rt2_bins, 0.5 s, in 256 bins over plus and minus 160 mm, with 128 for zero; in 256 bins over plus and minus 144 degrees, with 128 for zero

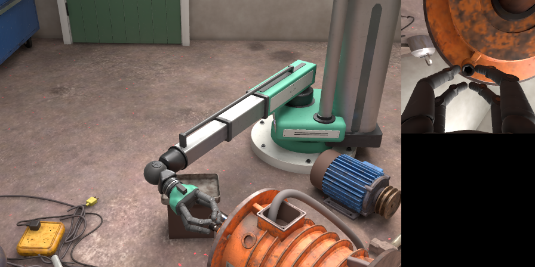R 387 903 299, -72 67 -18, -69 -67 26, 25, tips 19 -21 145, 18 20 144, -18 8 143, -18 -9 143. Camera 349 1907 1184, 6 -86 -51, -100 -6 -1

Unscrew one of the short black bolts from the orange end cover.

0 133 132 124 109 142 121 208 128 130 128 128 128 128 128 128 128 128 128 128
